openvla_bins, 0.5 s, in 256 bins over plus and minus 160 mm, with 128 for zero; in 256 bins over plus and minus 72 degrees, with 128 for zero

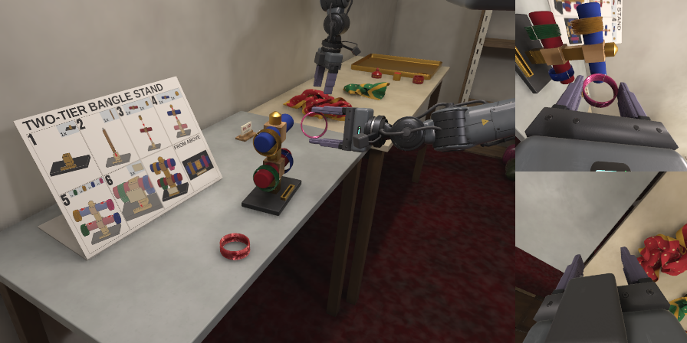R 226 -294 1353, -14 87 48, -31 -49 81, 70. L 140 -108 918, -85 -15 50, 6 -98 -20, 62. Base. Camera 532, 1 -88 -47

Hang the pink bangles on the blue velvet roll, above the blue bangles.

128 128 128 128 128 128 190 101 110 186 153 149 132 155 128 128 128
